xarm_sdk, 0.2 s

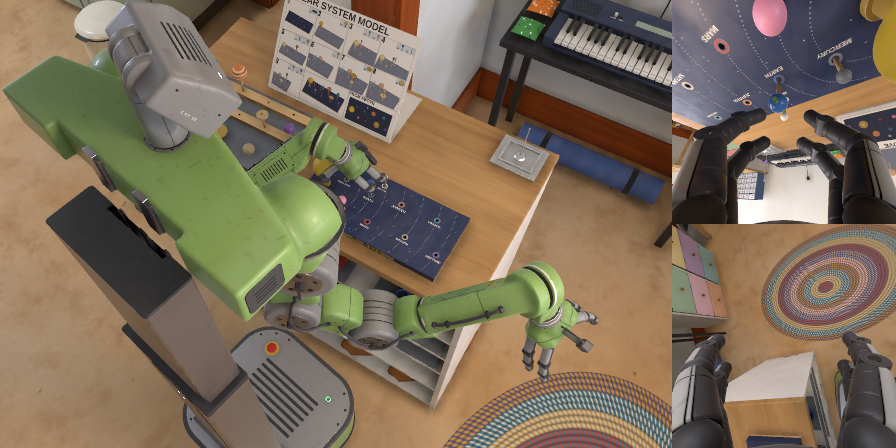R 378 -574 1076, 26 -33 -91, -96 6 -29, 126, tips 18 -74 147, 18 74 147, -18 74 147, -18 -74 147. L 509 17 964, 50 -20 -84, 38 93 0, 41, tips 18 29 146, 18 -28 146, -18 -24 146, -18 24 147. Base. Camera -215 -575 2260, 36 37 -85, 67 -74 -3
right.set_servo_cartesian([378.0, -574.4, 1075.6, -162.2, -17.5, -98.8])
right.set_gripper_position(850)
right.move_thumb(18.4, -73.8, 146.7)
right.move_index(18.4, 73.7, 146.7)
right.move_middle(-18.4, 73.7, 146.7)
right.move_ring(-18.4, -73.7, 146.7)
left.set_servo_cartesian([508.8, 17.1, 964.1, 179.9, 32.6, 157.9])
left.set_gripper_position(277)
left.move_thumb(18.3, 29.3, 146.4)
left.move_index(18.4, -27.8, 146.3)
left.move_middle(-18.4, -23.9, 146.4)
left.move_ring(-18.4, 23.6, 146.6)
base.move(0.0, 0.0, 0.0)

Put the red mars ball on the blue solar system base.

right.set_servo_cartesian([378.0, -574.1, 1075.7, -162.3, -17.5, -98.8])
left.set_servo_cartesian([520.3, 53.1, 985.2, 179.8, 32.6, 162.6])
left.set_gripper_position(253)
left.move_thumb(18.3, 27.5, 146.2)
left.move_index(18.4, -27.2, 146.3)
left.move_middle(-18.4, -26.3, 146.4)
left.move_ring(-18.4, 26.2, 146.5)
base.move(-0.1, 0.0, 0.0)
